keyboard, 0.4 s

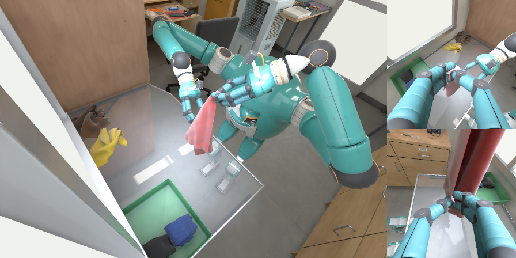R 81 521 455, 35 54 -77, -81 -23 -53, 0, tips 0 -5 147, 12 10 147, -12 8 148. L 110 337 388, -76 64 8, 13 3 99, 0, tips 0 4 145, 12 -1 147, -12 0 146. Base. Camera 1574, 9 78 62, 99 -12 0

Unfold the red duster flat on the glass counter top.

R> thumb 0 9 -5 index 0 -7 -3 middle 0 -6 -3
